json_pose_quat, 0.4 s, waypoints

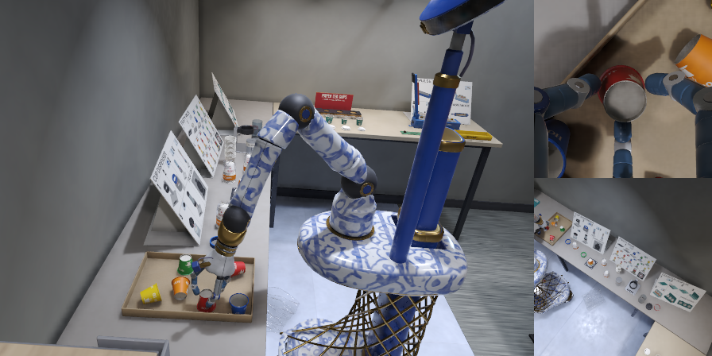R 494 266 45, 29 18 -94, 30 -95 -9, 46, tips 0 -31 147, 27 15 147, -27 15 147. Base. Camera 359 1111 877, -1 -89 -46, -100 -3 7
{"arm": {"position": [0.494, 0.266, 0.045], "rotation": [0.069, -0.975, -0.145, -0.157], "gripper": 0.046, "thumb": [0.000, -0.031, 0.147], "index": [0.027, 0.015, 0.147], "middle": [-0.027, 0.015, 0.147]}, "base": [0.000, 0.000, 0.000]}

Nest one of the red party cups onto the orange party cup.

{"arm": {"position": [0.495, 0.266, 0.043], "rotation": [0.069, -0.974, -0.144, -0.158], "gripper": 0.025, "thumb": [0.000, -0.025, 0.147], "index": [0.021, 0.012, 0.146], "middle": [-0.021, 0.012, 0.146]}}
